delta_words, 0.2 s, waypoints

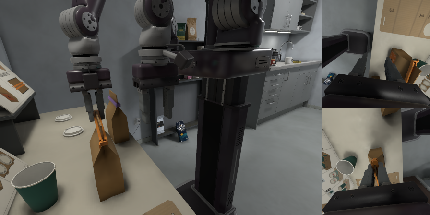R -182 154 389, 1 100 -3, 89 0 46, 16. L -14 143 352, 0 100 -1, -89 -1 -46, 50. Base. Camera 1127, -1 33 94, 100 3 0

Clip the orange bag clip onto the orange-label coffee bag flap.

R down 5 tipaway 0 close 8 L right 0 B500500500
